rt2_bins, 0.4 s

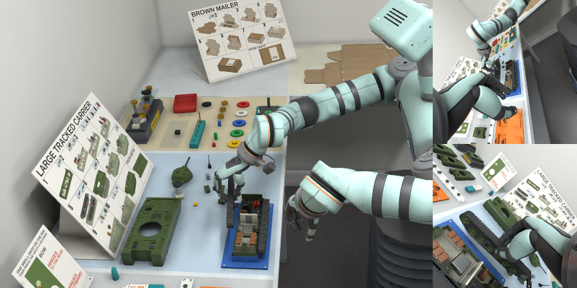R 571 132 117, 2 0 -100, 99 10 2, 10, tips 12 28 104, 16 50 105, 3 50 105. L 391 352 202, 0 0 -100, -53 85 0, 26, tips 12 -20 104, 18 -59 106, 4 -59 105. Base. Camera 384 1183 919, 17 -84 -52, -99 -14 -9

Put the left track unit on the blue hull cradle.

0 127 133 104 128 128 113 255 128 128 128 128 128 128 128 128 128 128 128 128 128 128 128 174 128 128 128 128 128 128 128 128 128 128 128 128
